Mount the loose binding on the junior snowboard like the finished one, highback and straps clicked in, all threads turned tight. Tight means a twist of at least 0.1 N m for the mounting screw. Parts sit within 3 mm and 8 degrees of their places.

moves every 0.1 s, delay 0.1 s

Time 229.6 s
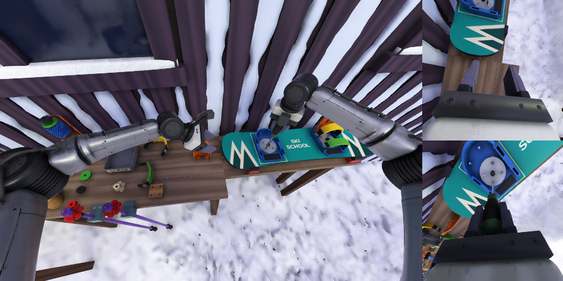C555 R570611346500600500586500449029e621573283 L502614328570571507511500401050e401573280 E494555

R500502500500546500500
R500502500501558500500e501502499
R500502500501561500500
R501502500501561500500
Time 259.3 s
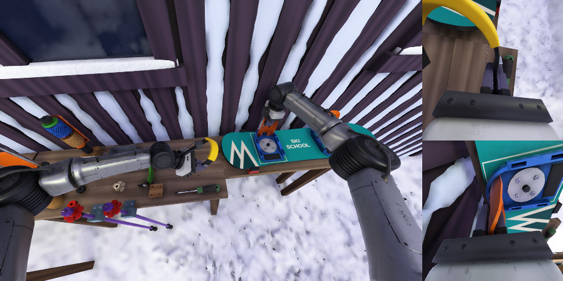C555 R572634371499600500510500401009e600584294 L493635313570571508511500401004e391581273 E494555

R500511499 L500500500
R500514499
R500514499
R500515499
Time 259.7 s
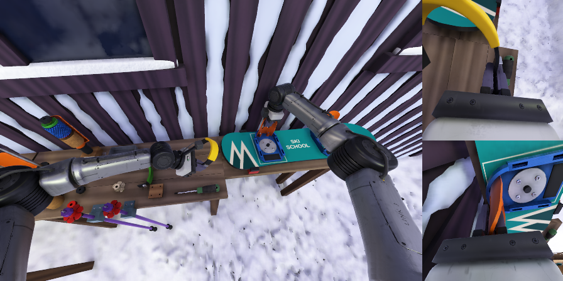C554 R572635372500600500510500401009e599584294 L493635313570571508511500401004e390581273 E494555

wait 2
R500511499
R500508499
R500503499
R500499499
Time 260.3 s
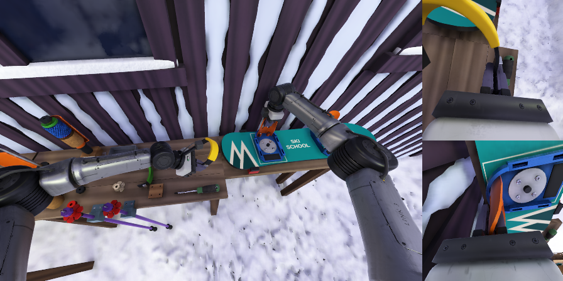C555 R572635372500600500510500401009e599584294 L493635313570571508511500401004e391581273 E494555

R500498499
R500497499
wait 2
R500497499500500501540
R500497499500500501540
R500497499500500501540
R500497499500500501540
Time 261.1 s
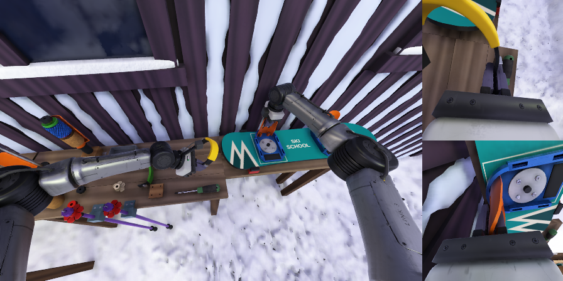C555 R572635372500600500510500401009e600584294 L493635313570571508511500401004e391581273 E494555

R500497499500500501540
R501499500500500500535
hold
hold
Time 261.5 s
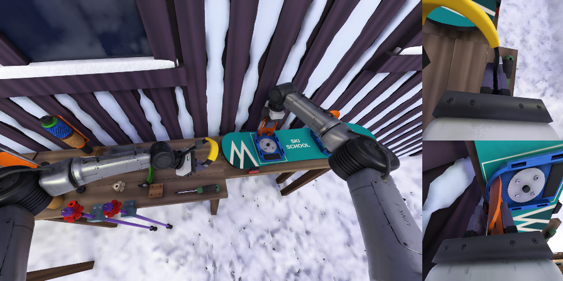C555 R572634371499600500510500401035e600584294 L493635313570571508511500401004e391581273 E494555

hold
hold
R500497500
R500492500
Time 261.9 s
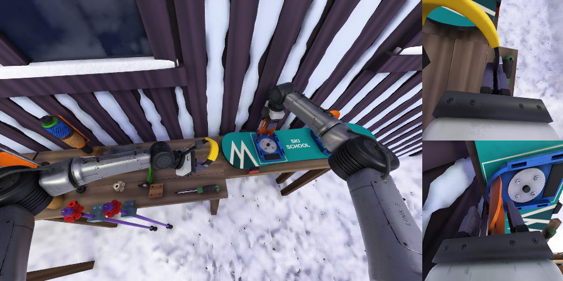C555 R572634371500600500510500401052e600584294 L493635313570571508511500401004e391581273 E494555

R500484500
R500477500
R499472500500499501500
R499470499
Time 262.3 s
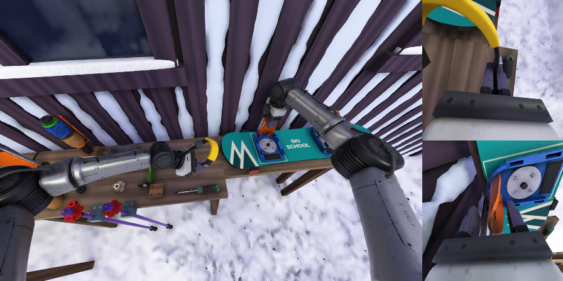C555 R572628371499600500510500401052e600581294 L493635313570571508511500401004e391581273 E494555

R491469493500492504500
R477471484502481509500e515490494
R463477475505471514500
R455488469508467516500
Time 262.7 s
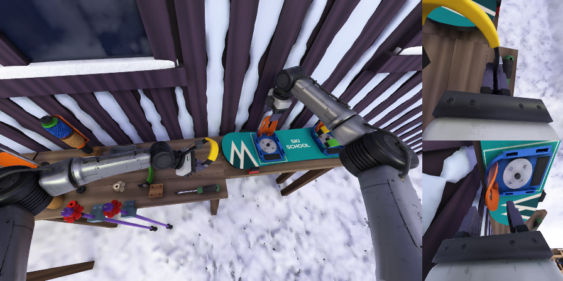C555 R568616368493600501523503403052e604577293 L493635313570571508511500401004e391581273 E494555

R451497466511465517500
R449500464513465518500
R448499464513465518500
R449499464513465518500e506517493
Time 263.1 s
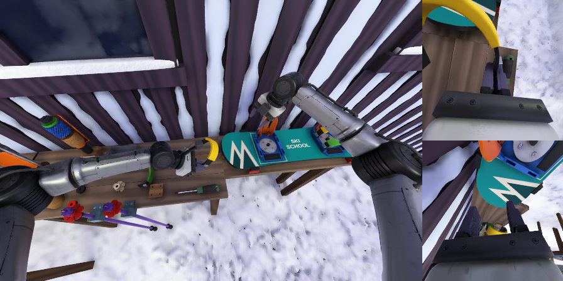C555 R548612355469595506562526426052e612582288 L493635313570571508511500401004e391581273 E494555

R449499464513465518500
R449499463513465518500
R449499463513466518500
R450499464515469518500
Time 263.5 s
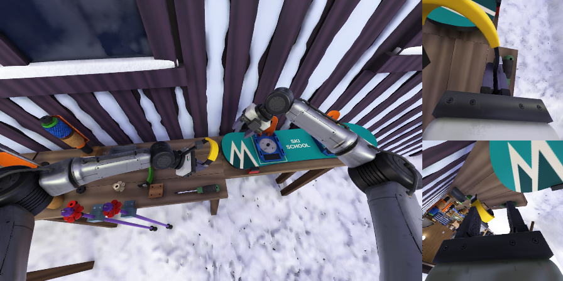C555 R530611342447585503579550464052e613589286 L493635313570571508511500401004e391581273 E494555

R457503471513476515500
R469510483507487508500e489514502
R483511494502496503500
R493506499
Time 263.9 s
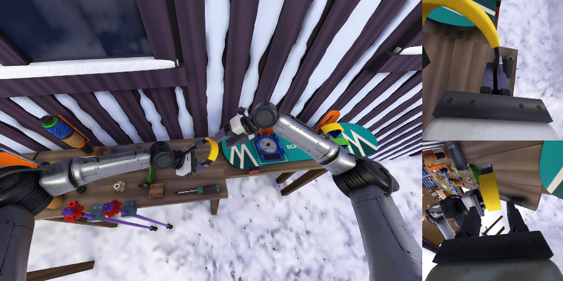C555 R510613329430571493571570507052e608598287 L493635313570571508511500401004e391581273 E494555

R499501500500500500500
hold
hold
hold
R496506500501501500500
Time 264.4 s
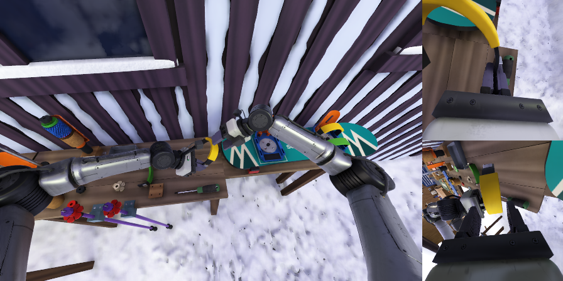C555 R508614328430571492570571507052e607598287 L493635313570571508511500401004e391581273 E494555

R491511500502501500500
R488513499
R488512499
R491509500
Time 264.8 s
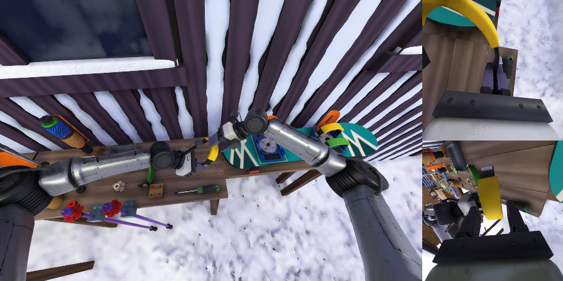C555 R505618328430571494571570508052e605600287 L493635313570571508511500401004e391581273 E494555

R494506500
R497503500
hold
hold
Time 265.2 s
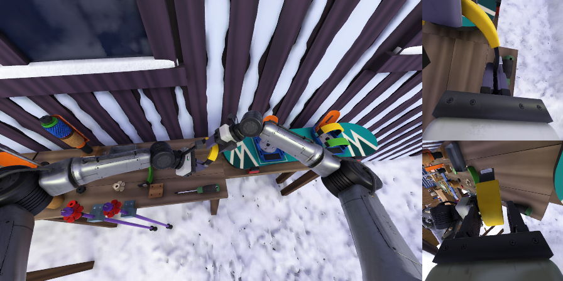C555 R502620328430571494571570508052e603602288 L493635313570571508511500401004e391581273 E494555

hold
R500500500500500500460
R500500500500500500460
R500500500500500500460
hold
R500500500500500500460
R500500500500500500462
hold
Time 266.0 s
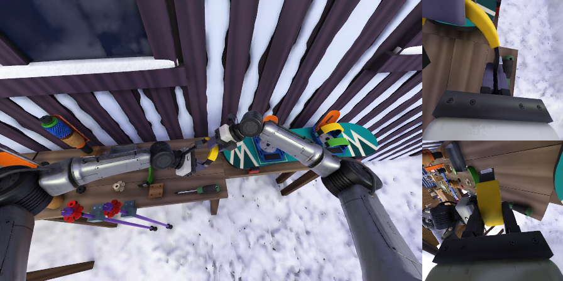C555 R502620328430571494570570508036e603602288 L493635313570571508511500401004e391581273 E494555

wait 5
L500500500500500500522
hold
hold
hold
hold
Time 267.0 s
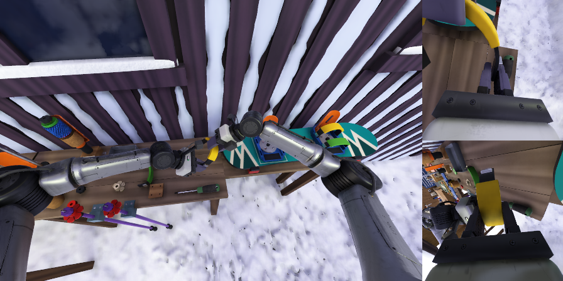C555 R502620328430571494571570508035e603602288 L493635313570571508511500401014e391581273 E494555

hold
R503499500 L499499500
R507497501 L497497500
R517496499499502499500 L494494499
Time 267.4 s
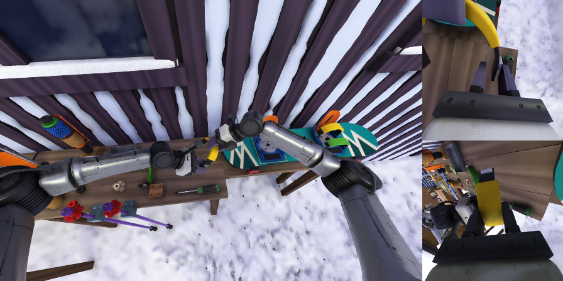C555 R502620328430571494571570508035e603602287 L493635313570571508511500401026e390581273 E494555

R527495496496506496500 L491490499
R539497491491512492500 L488487499
R547499487487518488500 L487487498
R551501492485523486500e533479484 L489489499
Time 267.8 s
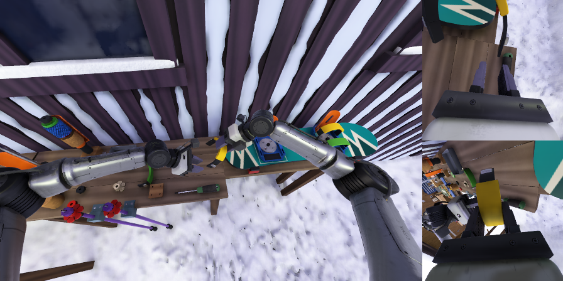C555 R513619326433575496575567498035e611599284 L489631313570571508511500401026e387579271 E494555

R551501504485527485500 L493492499
R550501519487530485500 L496495500
R549501530490531484500
R548502535491532484500
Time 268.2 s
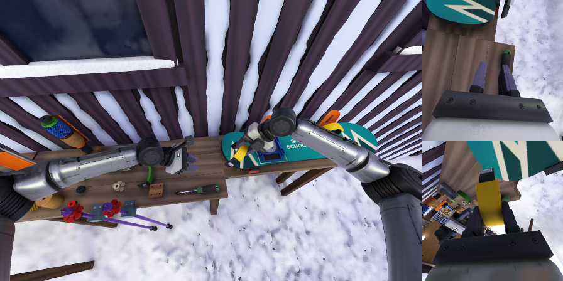C555 R534619327449586502577546457035e622591278 L486628312570571508511500401026e384578268 E494555

R548501536491532485500
R548501536491532485500
R549501536491532484500
R548501535492532484500
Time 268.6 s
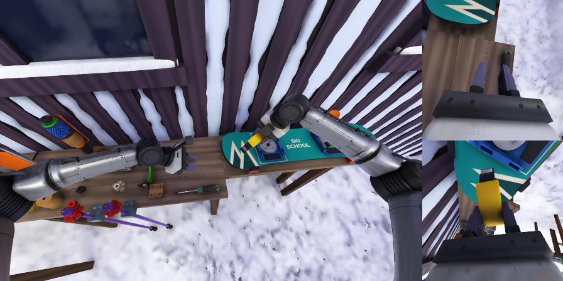C555 R554620342472596507556523420035e623586279 L486628312570571508511500401026e384578268 E494555

R547500535492532485500e486486514
R537505528493528487500
R518514517495520490500
R504520506497511494500
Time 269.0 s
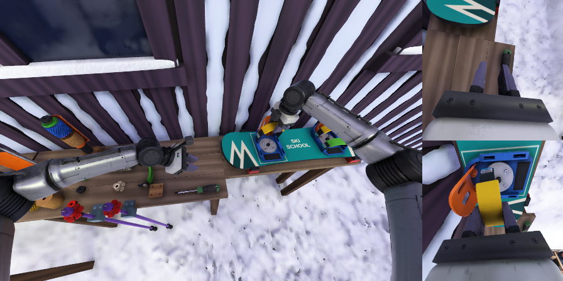C555 R573621355494600503519504402035e618581284 L486628313570571508511500401026e384578268 E494555

R498519501 L499500499
R499512500
R500506500
hold
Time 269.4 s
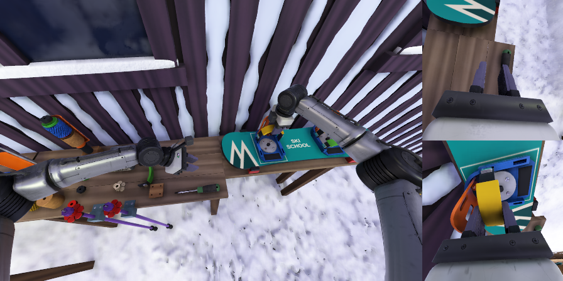C555 R574627357500600500509500400035e615584286 L485628312570571508511500401026e384578268 E494555

R499500500
hold
hold
hold
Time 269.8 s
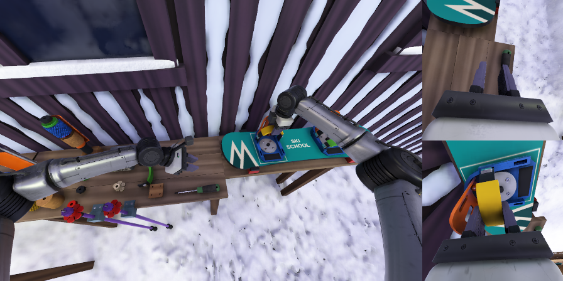C555 R574628356500600500509500400035e615584286 L486628313570571508511500401026e384578268 E494555

hold
L492502499500500502500
R499501500499499500500 L483505497499499506500
R499503500 L467510495498497511500e488487490
R499504500 L455515493496496515500e484484486
R500505500500500499500 L446517491496496518500e482483483
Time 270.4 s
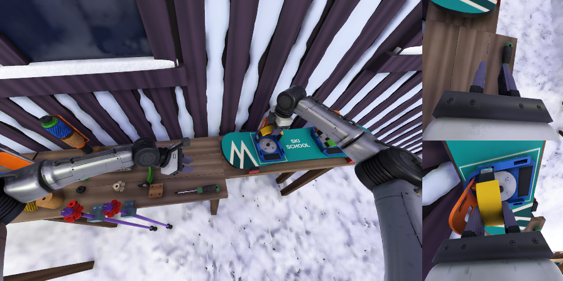C555 R574628356500600500510500401035e615584286 L481629312566574508511500401026e381575266 E494555

R500506500 L443518490496496520500e482485482
R500507500 L442517490496496520500e484488483
R500506500 L442517490496496520500e487490484
L442517490496496520500e486491483
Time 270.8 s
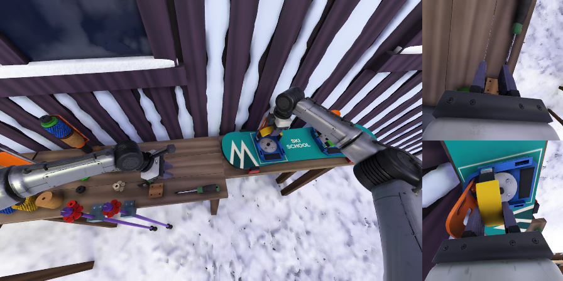C555 R574630357501600499510499401035e614585286 L456637308541591506518499402026e374569259 E494555

L442517490496496520500e489494485
L442516490496496520500e490495486
L445517491496496519500e491497487
Re500499500 L460518493497497514500e497500493
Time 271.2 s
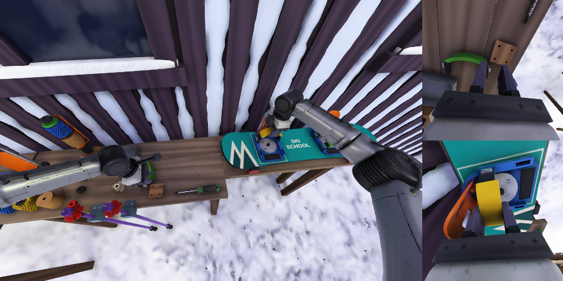C555 R574632357501600499510499401035e614585286 L432644304514599503524499403026e369567252 E494555

L477519496498498508500
L491512499499499504500
hold
hold
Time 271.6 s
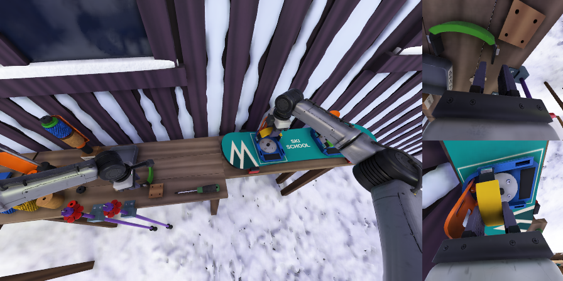C555 R574632357501600500510499401035e614585286 L420651302501600500528500404026e368568250 E494555

L500500500
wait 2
R500502500 L500505500500501500500
R500505500 L500511500
R500507500 L500517500
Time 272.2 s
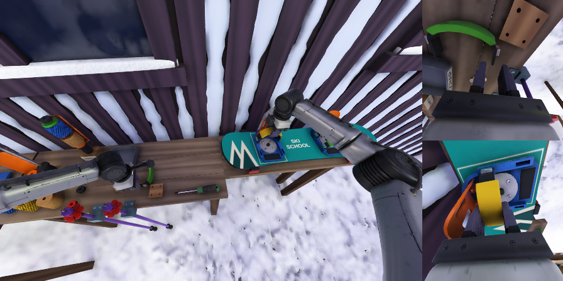C555 R574632357500600499510499401035e614585286 L420652302500600500527500404026e368568251 E494555

R500508500 L500520500
R499508500 L500518500
R499510500 L500514500
R500513500 L499510500500501500500
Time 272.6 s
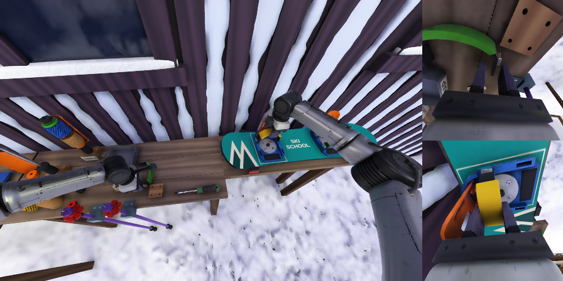C555 R574634357501600499510499401035e614586286 L420660302500600500527500404026e369572252 E494555

R500515500 L499507499
R499515500 L499504499
hold
hold
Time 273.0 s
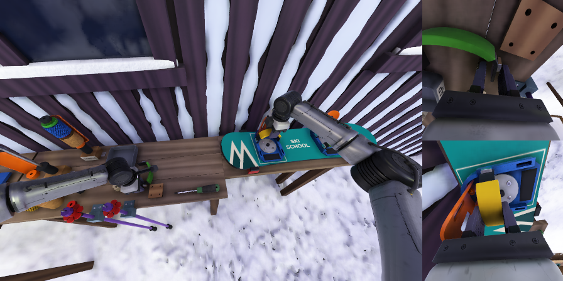C555 R574634357501600499510499401035e614586286 L420663302500600500526500403026e370574253 E494555

hold
hold
hold
L497498500
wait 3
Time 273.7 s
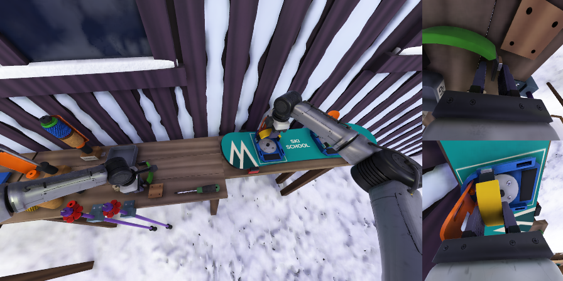C555 R574634356501600499510499401035e614586286 L419662302500600500526500403026e369573253 E494555

L498499499500500500474
hold
hold
hold
hold
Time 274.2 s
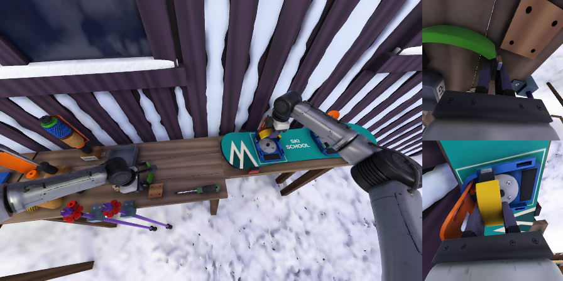C555 R574634356501600499510499401035e614586286 L419662301500600500526500403010e369573252 E494555

hold
hold
R499511500
R499507500
R499503500
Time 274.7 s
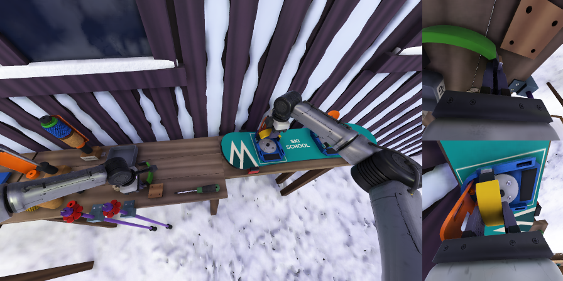C555 R574634356501600499510499401035e614586286 L419662301500600500526500403004e369573252 E494555

R500499501
R500498501
R499497501
L501500501
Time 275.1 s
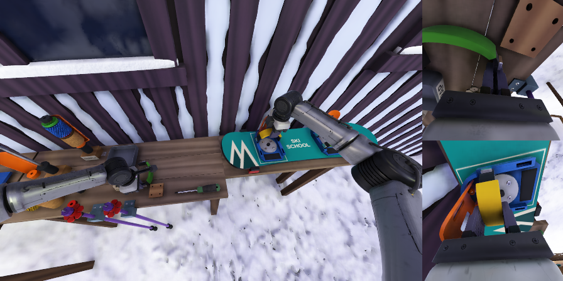C555 R574634357501600500510499401035e614586286 L419662301500600500526500403004e369573253 E494555

hold
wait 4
L501501502
hold
hold
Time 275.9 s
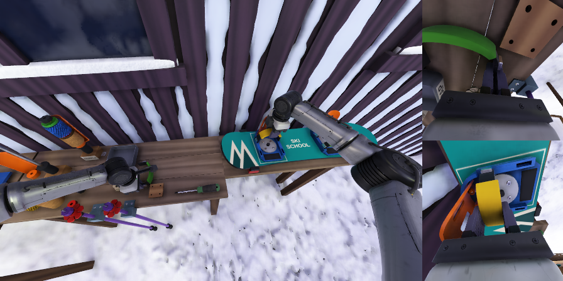C555 R574634357501600500510500401035e614586286 L419662301500600500526500403004e370573253 E494555

L500501501
hold
R500497501500500501517
hold
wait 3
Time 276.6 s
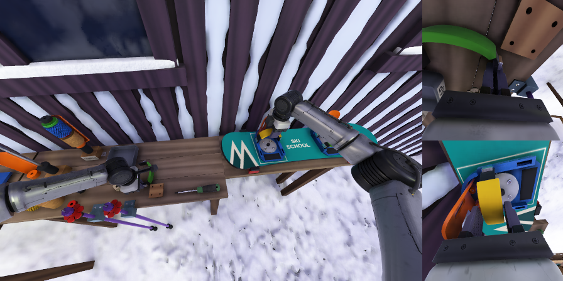C555 R574633357500600500510500401048e614586286 L420662302500600500526500403004e370574253 E494555

hold
hold
R500497499 L500497499
R500492499 L500491499
